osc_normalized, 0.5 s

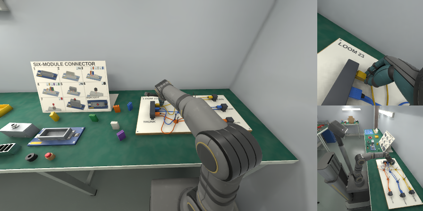R 525 125 42, 5 14 -99, 95 -31 0, 3, tips 8 32 105, 18 49 106, 2 47 107. Base. Camera 24 154 475, 75 -2 -66, -3 -100 0

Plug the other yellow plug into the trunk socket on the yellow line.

[0.035, 0.040, 0.005, 0.000, 0.000, 0.000, 1.00, 0.013, 0.104, -0.062, -0.004, -0.073, -0.039, 0.005, -0.039, -0.023, 0.000, 0.000, 0.000]
